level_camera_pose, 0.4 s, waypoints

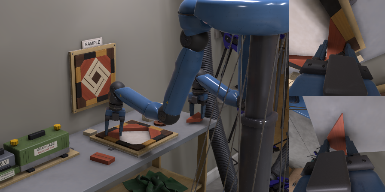R 289 811 2240, 0 100 0, -84 0 54, 54. L -150 814 1993, -10 99 -1, -99 -10 -10, 59. Base. Camera 852, 0 30 95, 100 0 0
R572703810500600500416500554054 L462704748490599499401490490059 B500500500

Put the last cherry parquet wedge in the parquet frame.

R559692797496600502426496567044 L462703748
